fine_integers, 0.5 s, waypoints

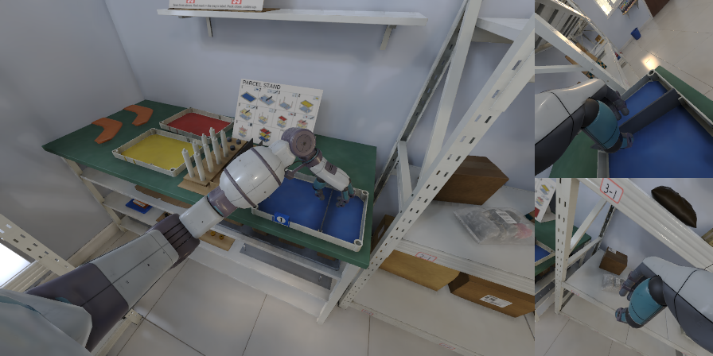R 589 -512 367, 1 1 -100, 100 0 1, 28, tips 21 34 153, 30 82 155, 6 82 155. L 744 17 57, 19 -8 -98, 0 100 -9, 40, tips 21 -28 153, 34 -88 154, 9 -88 154. Base. Head 23 42. Camera 208 32 595, 69 29 -67, 39 -92 0
58935,-51233,36743,22204,22134,220,2763,2110,3406,15306,2972,8231,15477,588,8186,15451,74402,1699,5740,-170,29454,-1267,3995,2115,-2778,15284,3391,-8813,15435,907,-8812,15411,0,0,0,3961,7338

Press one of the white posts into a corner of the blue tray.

58934,-51234,36742,22204,22134,221,2819,2108,3369,15313,2969,8255,15482,590,8128,15383,73853,6654,9796,-1328,29587,-1120,4028,2096,-2795,15283,3388,-8822,15433,911,-8821,15406,1,18,1,3984,7338
